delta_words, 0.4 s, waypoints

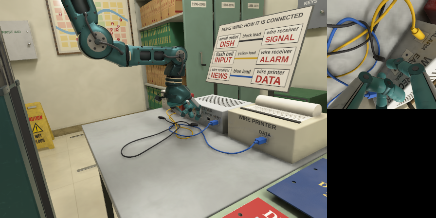R 88 253 747, 44 86 24, 76 -50 40, 30, tips 0 30 106, 17 10 153, -17 10 153. Base. Camera 298, -2 27 96, 100 8 0

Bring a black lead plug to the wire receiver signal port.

R left 1 close 25t500500500i482489489m518489489 B500500500
